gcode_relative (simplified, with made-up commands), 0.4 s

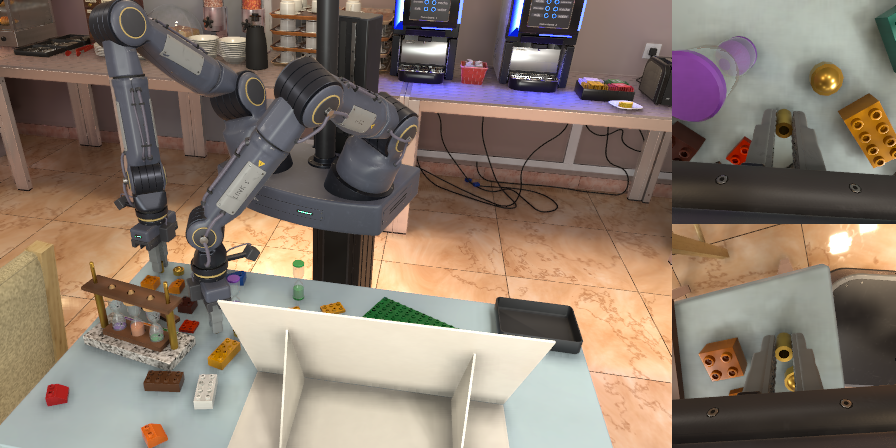R 374 -221 24, 0 0 -100, -99 -15 0, 14. L 480 26 21, 0 0 -100, 60 80 0, 14. Base. Camera 1158 632 742, -78 -39 -48, -46 89 3

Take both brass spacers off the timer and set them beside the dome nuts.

T1 G91 G1 X-0.1 Y0.4 Z-2.1 A0.0 B0.0 C0.0 S0.1
T2 G91 G1 X0.0 Y0.0 Z0.0 A0.0 B0.0 C0.0 S0.0
